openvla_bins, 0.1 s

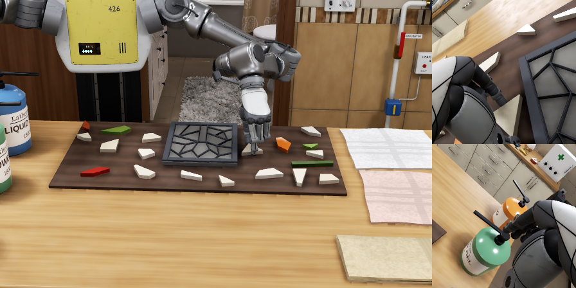R -529 -252 1466, -1 90 43, 13 43 -89, 104, tips 9 -10 133, 25 112 135, 7 113 135, -11 113 131. L 91 4 1632, -1 90 43, -23 -42 88, 29, tips 13 -19 134, 17 -80 135, 7 -47 79, -11 -44 70. Base. Camera 733, 1 -90 -43

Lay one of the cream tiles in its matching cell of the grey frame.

128 128 128 128 128 128 255 128 128 128 128 128 128 128 128 128 128 128 128 128 123 126 128 128 128 31 128 128 128 128 128 128 128 128 128 128 128 128 128 128 128
